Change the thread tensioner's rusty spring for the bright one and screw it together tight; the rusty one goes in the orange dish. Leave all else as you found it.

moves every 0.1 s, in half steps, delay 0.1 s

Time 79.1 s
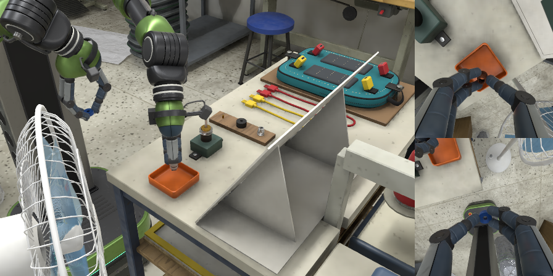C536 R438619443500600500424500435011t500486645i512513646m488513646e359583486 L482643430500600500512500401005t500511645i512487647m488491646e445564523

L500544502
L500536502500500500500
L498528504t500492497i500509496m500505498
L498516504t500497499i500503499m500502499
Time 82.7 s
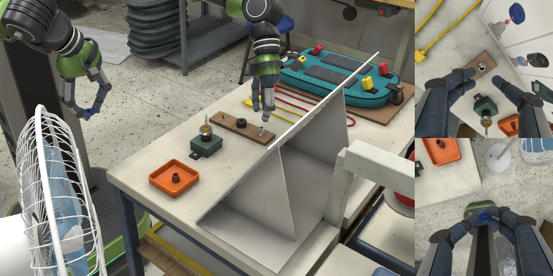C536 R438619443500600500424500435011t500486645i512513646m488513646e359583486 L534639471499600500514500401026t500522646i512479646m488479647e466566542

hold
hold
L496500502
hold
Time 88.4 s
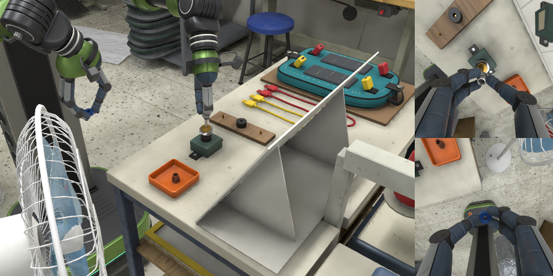C536 R438619443500600500424500435011t500485645i512513646m488513646e359583486 L499631460500600500514500401007t500512645i512487646m488489646e444577546

L500532502
L498528502t500496499i500505498m500503499
L498518502t500499500i500502500m500501500
Lt500501500i500499500m500499500
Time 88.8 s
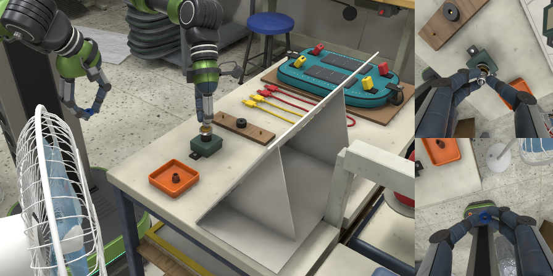C536 R438619443500600500424500435011t500485645i512513646m488513646e359583486 L500637460500600500514500401007t500512645i512487646m488489646e445577546

Lt500502500i500498500m500498500
Lt500503500i500497500m500496500
L498500502500498500500t500504500i500496500m500495500
Lt500504500i500496500m500494500
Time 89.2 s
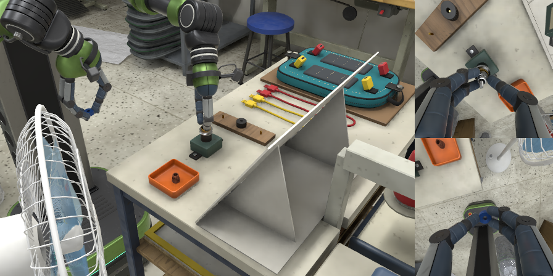C536 R438619443500600500424500435011t500485645i512513646m488513646e359583486 L499638460500600500514500401010t500514645i512485647m488488646e445577546

Lt500504500
Li500499500
hold
L500496502t500505500i500496500m500496500
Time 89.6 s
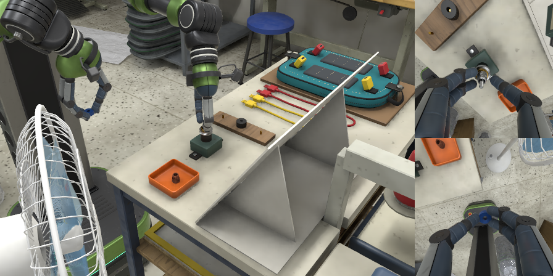C536 R438619443500600500424500435011t500485645i512513646m488513646e359583486 L499639460500600500515500401021t500520645i512481647m488481647e444577546

L500482502t500507500i500493500m500493500
R500500502 L500464502
R512500506 L502434502t500504500
R530500511 L508414510
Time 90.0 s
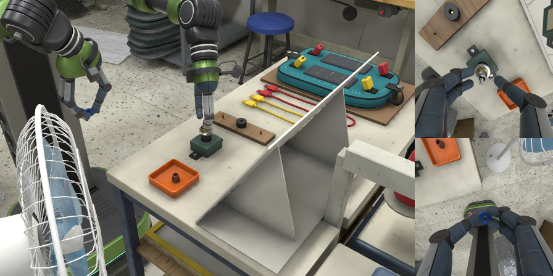C536 R438619443500600500424500435011t500485645i512513646m488513646e359583486 L500635460500600500515500401033t500526645i512475647m488475647e444577547

R555500518 L535422535
R579502525 L564446562
R603502533 L589472585
R619504538 L597492593
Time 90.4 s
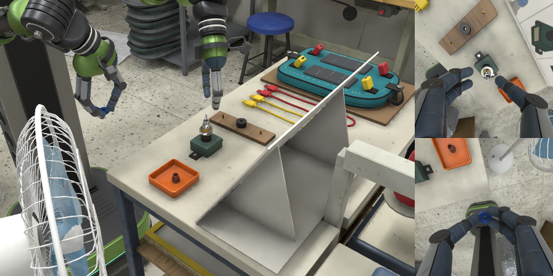C536 R447619446500600500424500435011t500485645i512513646m488513646e364582484 L506624466500600500515500401036t500527645i512474647m488474647e446577548

R627504540 L589522585
R629504542 L572554570
R629502542 L545582545
R629502540 L521596523500500498500
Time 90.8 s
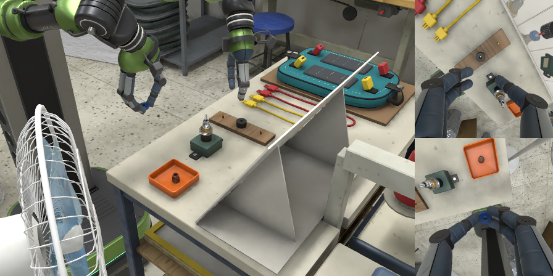C536 R469620452499600500424499435011t500485645i512513646m488513646e377576481 L521628479500600500515500401036t500527645i512474647m488474647e451577552

R629502540 L504586508
R625504538 L498566504
R609518535 L496538502
R587534529
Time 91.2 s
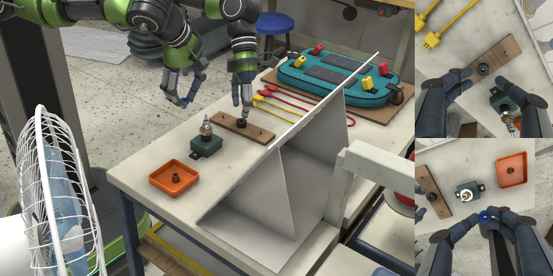C536 R488621458499600500424499435011t500485645i512513646m488513646e394567479 L522641481500600500515500401036t500527645i512474647m488474647e452576553

R551544518
R524542509
R504528500 L496498500
R496514500
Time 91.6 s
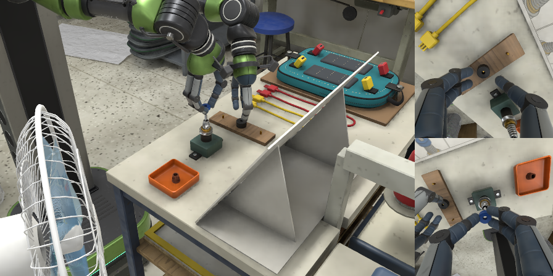C536 R500628462499600500424499435011t500485645i512513646m488513646e405557479 L522644481500600500515500401036t500527645i512474647m488474647e452576553

hold
R496500500500498498500
hold
hold
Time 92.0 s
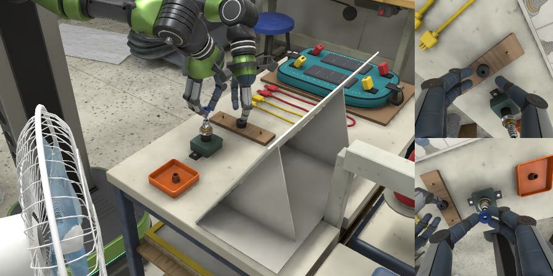C536 R500629461500600500424500435011t500485645i512513646m488513646e406557478 L522644481500600500515500401036t500527645i512474647m488474647e452576553

hold
R496502500 L498502500t500499500i500502500m500501500
R496506500 L498506500t500495499i500504499m500504499
R496510500 L496512500t500498500i500502500m500502500
R496510500 L496516500t500495499i500504499m500504499
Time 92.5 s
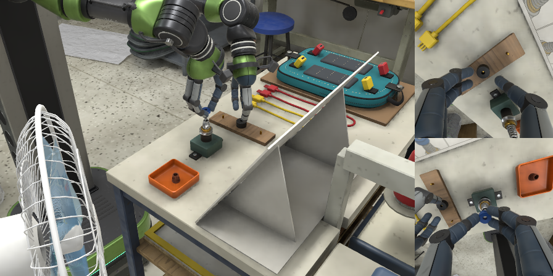C536 R500630461500600500424500435011t500485645i512513646m488513646e406557478 L522644481500600500515500401035t500527645i512475647m488475647e452576552

R496512500 L496522500t500501501i500499501m500499501
R498510500 L498526500
R496512500 L498526500
R496512500 L498524500i500499500m500499500
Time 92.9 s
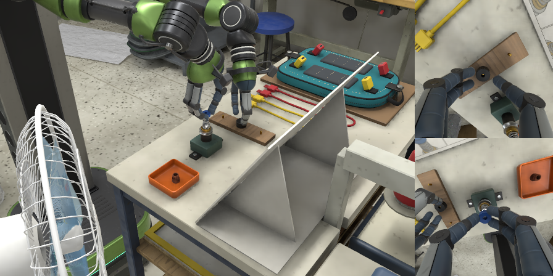C536 R500632461500600500424500435011t500485645i512513646m488513646e406556478 L522647481500600500515500401030t500524645i512477647m488477646e453576552

R496512500 L498518500
R496510500 L498512500
R496506502 L496508500
hold
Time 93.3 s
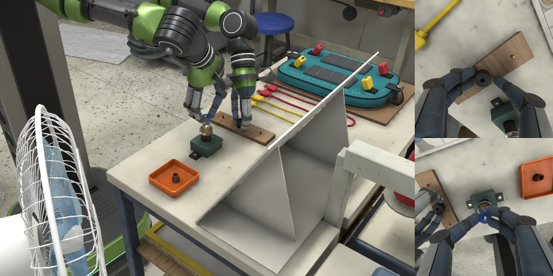C536 R500635461500600500424500435011t500485645i512513646m488513646e407555478 L522652481500600500515500401032t500525646i512476647m488476647e454575551

hold
hold
hold
Rt500504499i500495498m500496499 L498498502t500494500i500506500m500505500
Rt500499500i500499500m500499500
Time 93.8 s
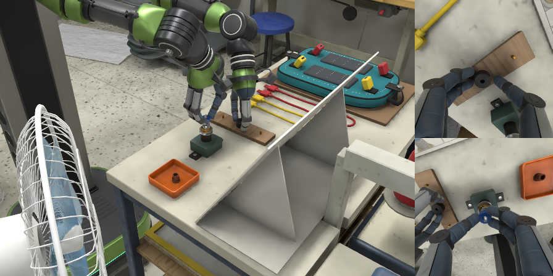C536 R500635461500600500424500435011t500485645i512513646m488513646e407555478 L522652481500600500515500401032t500525646i512476647m488476647e454575551

Rt500499500i500502500m500502500 Lt500494500i500506500m500505500
Rt500498500i500503500m500503500 Lt500494500i500506500m500506500
Rt500497500i500504500m500504500 Lt500494500i500506500m500505500
Rt500494500i500506500m500506500 Lt500498499i500502499m500501499
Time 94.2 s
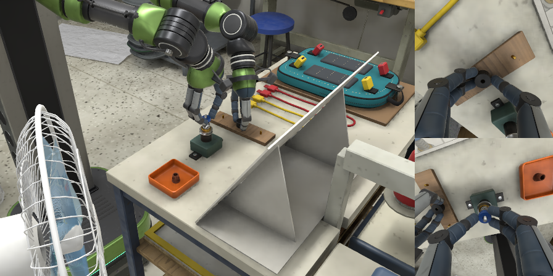C536 R500635461500600500424500435014t500483645i512515646m488515647e407555478 L522652481500600500515500401022t500520646i512481647m488480647e454575551

Rt500496500 Lt500493497i500505498m500505498
Rt500497500 Lt500487494i500509496m500509496
Lt500483493i500512495m500512496
Rm500501500 Lt500485494
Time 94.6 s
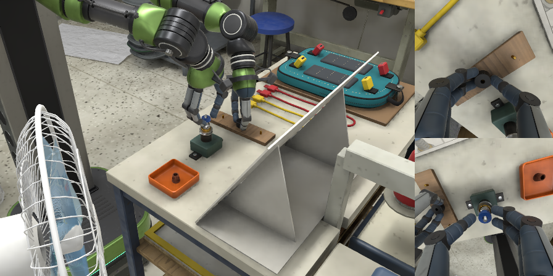C536 R500635461500600500424500435025t500478645i512520646m488520647e407555478 L522652481500600500515500401019t500518646i512483647m488482647e454575551

R496490500 L496490500500498500500
R496478500 L496476500500494500500
R494458500 L496452500500490500500m500512496
R488436500 L498428500500488500500
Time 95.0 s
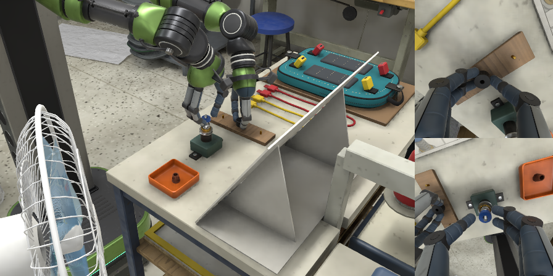C536 R500635461500600500424500435027t500477645i512521646m488521647e407555478 L522652481500600500516500401017t500517645i512484646m488482646e453576552

R470426493 L494404498500488500500
R441428482 L488386494500488500500
R409448473 L475382479500486500500
R387470468 L453394458500486500500
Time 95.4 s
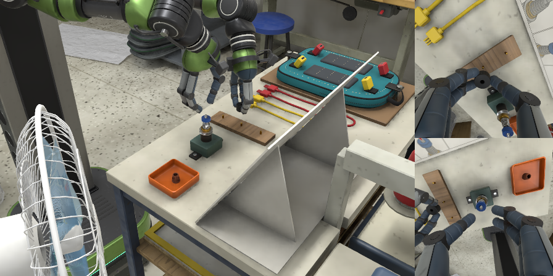C536 R496623460501600500424500435027t500477645i512521646m488521647e401561479 L522638481500600500523500403017t500517645i512484646m488482646e451577553

R375486466 L428422440500486500500
R371494464 L410454423502486500500
R371496464 L407484419502486500500
R373498464 L412504423500488500500
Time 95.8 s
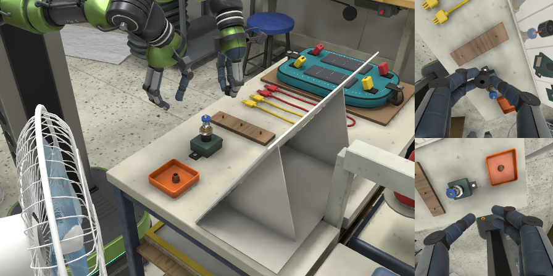C536 R478619455501600500424501435027t500477645i512521646m488521647e385572480 L512623472500600500531500405017t500517645i512484646m488482646e447578551

R373498464 L432518440500488500500
R375498466 L457528463498488500500
R381498468 L479528483498488500500
R391498471
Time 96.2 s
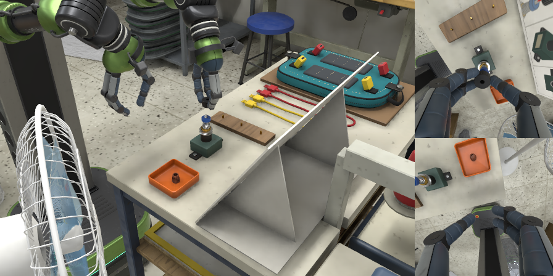C536 R457619448501600500424501435027t500477645i512521646m488521647e371579483 L500625461500600500538500407017t500517645i512484646m488482646e443578547

R409498475
R431498482
R454500491
R476500495
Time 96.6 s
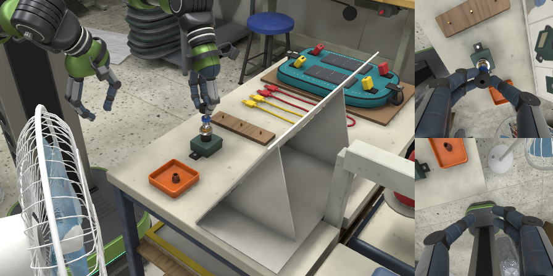C536 R441619444501600500424501435027t500477645i512521646m488521647e361582485 L499628461500600500541500409017t500517645i512484646m488482646e442578547

hold
hold
hold
hold
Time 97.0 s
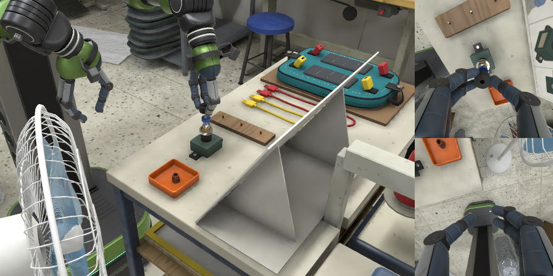C536 R438619443500600500424500435027t500477645i512521646m488521647e359583486 L500628461500600500541500409017t500517645i512484646m488482646e442578547

hold
R500498502
R502498502
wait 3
L498502500
L500506502
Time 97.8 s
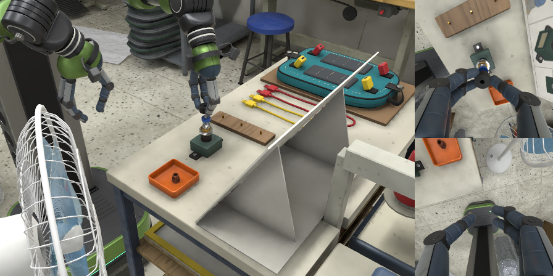C536 R438619443500600500424500435027t500477645i512521646m488521647e360583486 L500628461500600500541500409017t500517645i512484646m488482646e442578547

L500508502
L500510502
L500510502
L498510502
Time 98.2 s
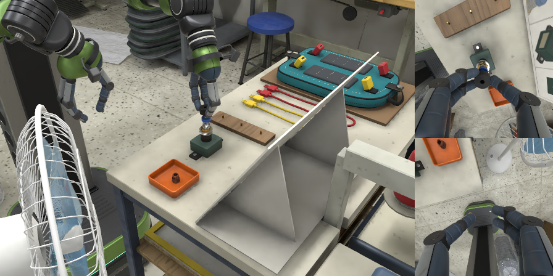C536 R438619443500600500424500435027t500477645i512521646m488521647e360583486 L500629461500600500541500409017t500517645i512484646m488482646e442578547

L498510502
L498510502
hold
hold
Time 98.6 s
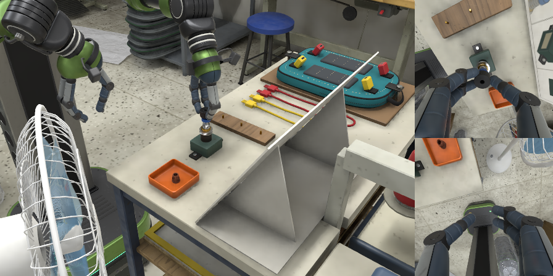C536 R438619443500600500424500435027t500477645i512521646m488521647e360583486 L500631461500600500541500409017t500517645i512484646m488482646e442578548

hold
L498502500500510500500t500480492i500517494m500518493
L498502500500526500500t500477489i500519492m500520491
L496502500500564500500
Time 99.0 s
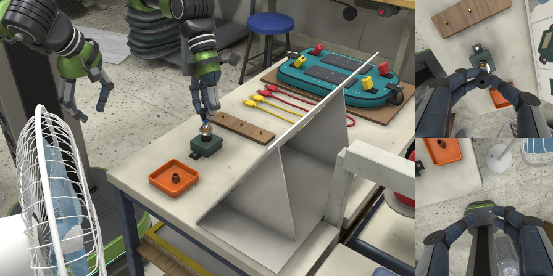C536 R438619443500600500424500435027t500477645i512521646m488521647e360583486 L500631461500600500538500408016t500517645i512484646m488483646e442578547

L496502500500600500500
L496502500500628500500
L494500502498640502500
L494500502498644502500
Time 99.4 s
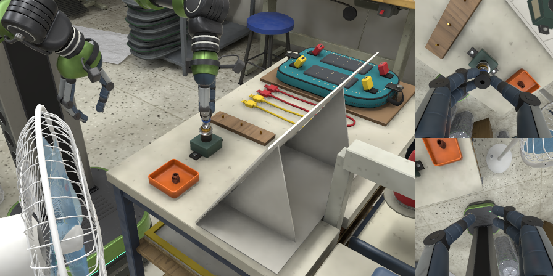C536 R438619443500600500424500435027t500477645i512521646m488521647e360583486 L500632460501600501485501401016t500517645i512485646m488483646e446576545

L494500502498646502500
L494500502498646502500
L496500504500646504500
L496500504500646504500
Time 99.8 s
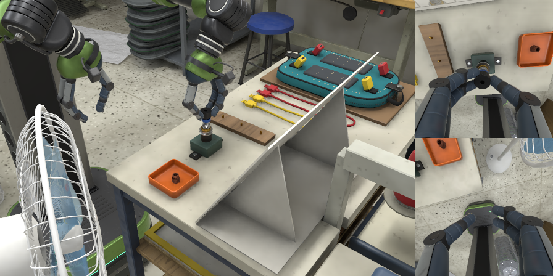C536 R438619443500600500424500435027t500477645i512521646m488521647e360583486 L499632460501600500417501444016t500517645i512485646m488483646e456569537

L496500504502646504500
L498500504502646502500
L498500506502644502500
L498500506502644502500
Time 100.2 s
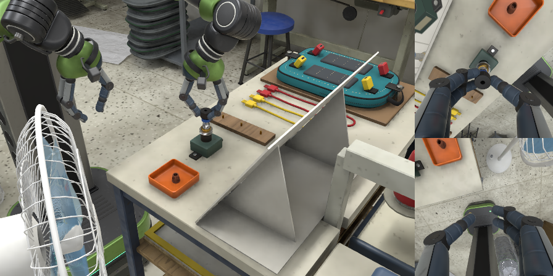C536 R438619443500600500424500435027t500477645i512521646m488521647e360583486 L499632461501600500401501513015t500517645i512485646m488483645e463556524

L498500506502644502500
L498500506502646502500
L500500506502646500500
L500500506502646500500
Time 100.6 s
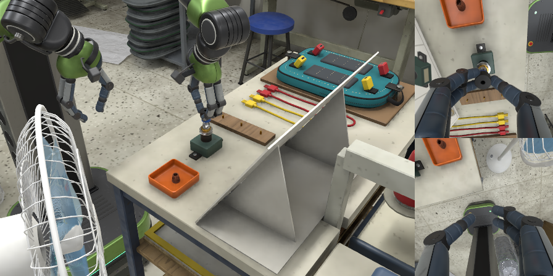C536 R438619443500600500424500435027t500477645i512521646m488521647e360583486 L499632461500600500442500581016t500517645i512485645m488484645e464545514

L502500504502646498500
L502500504502646498500
L502500502502646498500
L502500502502646498500
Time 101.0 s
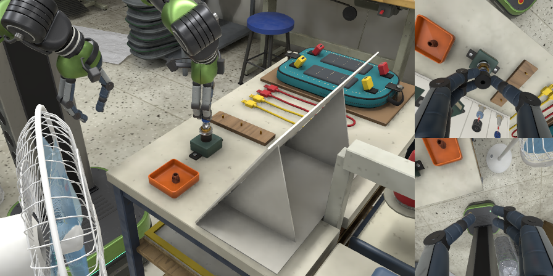C536 R438619443500600500424500435027t500477645i512521646m488521647e360583486 L499632461499600500531501595016t500517645i512485645m488484645e454555518

L502500502500646498500
L502500500500646498500
L502500500500646496500
L500500498498646496500
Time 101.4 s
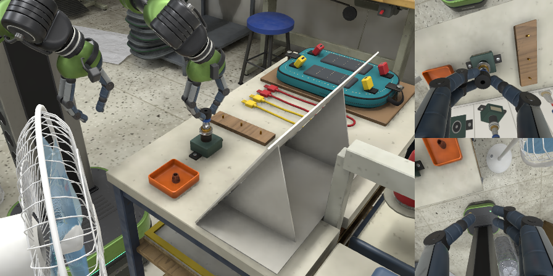C536 R438619443500600500424500435027t500477645i512521646m488521647e360583486 L500632461499600500591501542016t500517645i512485646m488484645e446568529

L500500498498646498500
L500500498498644498500
L500498498498638498500t500482493i500513495m500514495
L498498498496606496500t500494498i500505499m500505499
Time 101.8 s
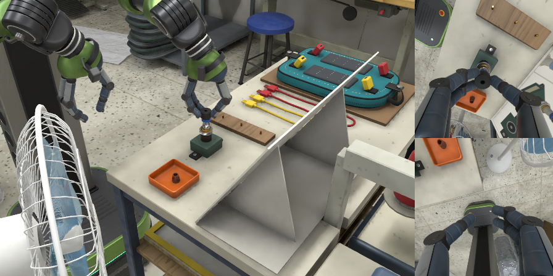C536 R438619443500600500424500435027t500477645i512521646m488521647e360583486 L500632461499600501592501461016t500517645i512485646m488484645e441576541

L498498498496568498500t500501500i500499500m500499500
L498498498496526498500t500502500i500498500m500498500
L498498500498494500500t500503500i500498500m500497500
L496500500498446500500t500504500i500497500m500497500
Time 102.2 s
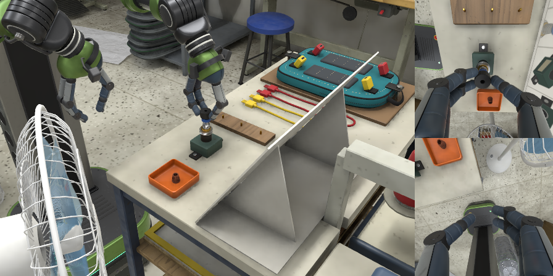C536 R438619443500600500424500435027t500477645i512521646m488521647e360583486 L500632461501600500572500430020t500519645i512482646m488481646e441578546

L496500502500404500500t500505500i500493500m500494500
L498498502500374500500t500504500m500496500
L500496502500360498500t500503500
L502496502500356498500
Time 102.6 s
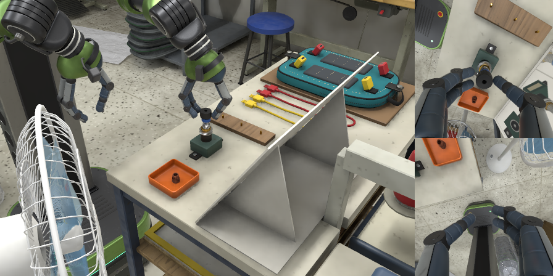C536 R438619443500600500424500435027t500477645i512521646m488521647e360583486 L499632461499600500597501476031t500525645i512476646m488476646e440576542

L502496502502356496500
L502496502502356498500
L500496504502356498500
L500496504502354500500
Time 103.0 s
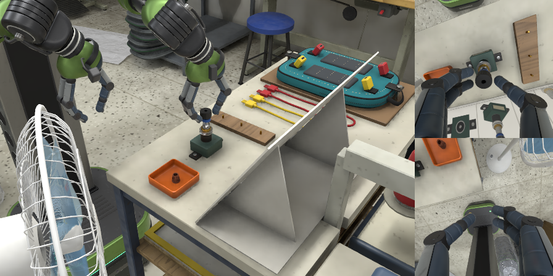C536 R438619443500600500424500435027t500477645i512521646m488521647e360583486 L500632461500600499583500555033t500526645i512475646m488476646e445569530

L498496506502354500500m500499500
L498494506502356500500
L498494506502356502500
L498494506502356502500
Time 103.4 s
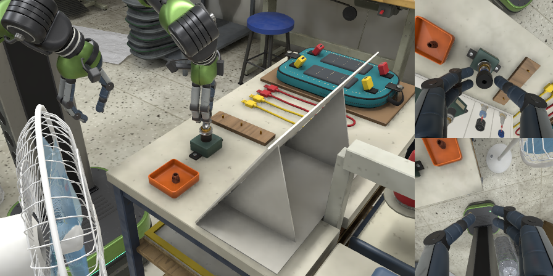C536 R438619443500600500424500435027t500477645i512521646m488521647e360583486 L500632461501600499515500599033t500526645i512475646m488475646e453556518

L496494506502356502500
L496496506500356502500
L496496506500354502500
L496496506498354502500
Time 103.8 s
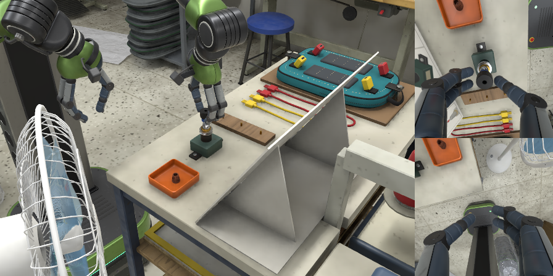C536 R438619443500600500424500435027t500477645i512521646m488521647e360583486 L500632461502600501446500584034t500526645i512475646m488475646e463544513

R498498504 L494496504498354504500
L494496504496356502500
L496496502496356502500
L496498500496356502500
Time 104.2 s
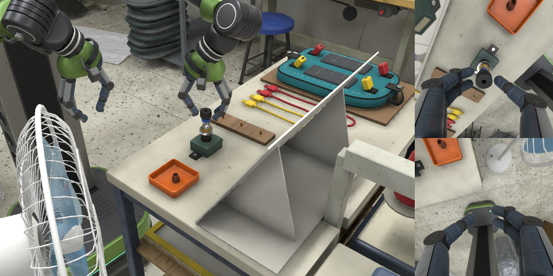C536 R438619443500600500424500435027t500477645i512521646m488521647e360583486 L499632461501600501400501507034t500526645i512475646m488475646e464555523

L496498500496356502500
L496498500496356502500
L496496500496354500500
L498496500496354500500
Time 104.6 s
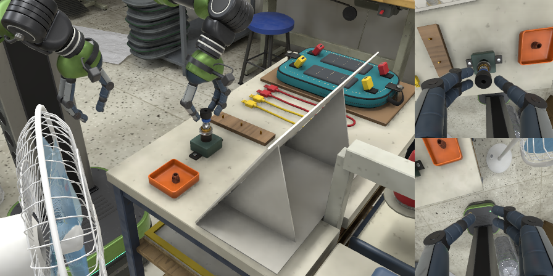C536 R438619443500600500424500435027t500477645i512521646m488521647e360583486 L499632461500600502427501432034t500526645i512475646m488475646e457568536

L498496500496354498500
L500498498496356498500
L500498498496362498500t500497500i500504500m500503500
L500496496496394496500t500489500i500511500m500511500
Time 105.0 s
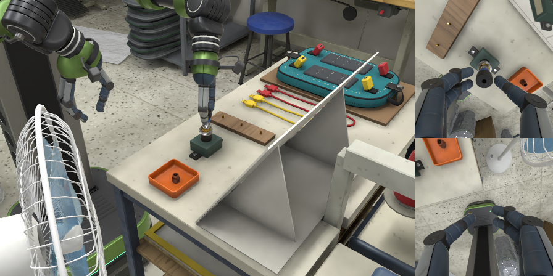C536 R438619443500600500424500435027t500477645i512521646m488521647e360583486 L499632461499600502502502400033t500526645i512475646m488475646e447576545

L500496496496432496500i500511500
Lt500498500i500502500m500501500
Lt500493496i500505497m500503498
Lt500484492i500513494m500511495
